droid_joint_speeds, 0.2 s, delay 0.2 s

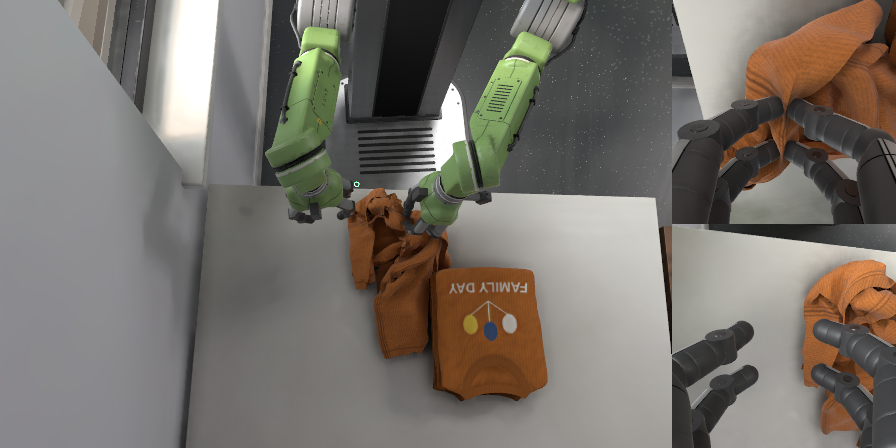R joints 10 -22 39 95 128 147 21, 399 -223 134, 2 13 -99, -5 99 13, 41, tips 18 -28 147, 18 28 147, -18 28 147, -18 -28 147. L joints -30 -12 32 82 154 110 -6, 417 -47 81, 9 -24 -97, 100 -2 10, 0, tips 17 9 146, 18 -7 147, -18 -9 147, -18 6 147. Torso joints 802. Base. Camera 705 -216 1203, -25 1 -97, 5 100 0

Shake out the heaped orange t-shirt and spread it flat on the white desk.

[-0.10, 0.13, -0.24, 0.00, 0.32, -0.23, 0.36, 0.68, 0.000, 0.000, 0.000, 0.000, 0.000, 0.000, 0.000, 0.000, 0.000, 0.000, 0.000, 0.000, 0.07, -0.08, -0.02, 0.10, 0.17, -0.14, -0.01, 1.00, 0.000, 0.000, 0.000, 0.000, 0.000, 0.000, 0.000, 0.000, 0.000, 0.000, 0.000, 0.000, 0.000, 0.000, 0.000, 0.00]
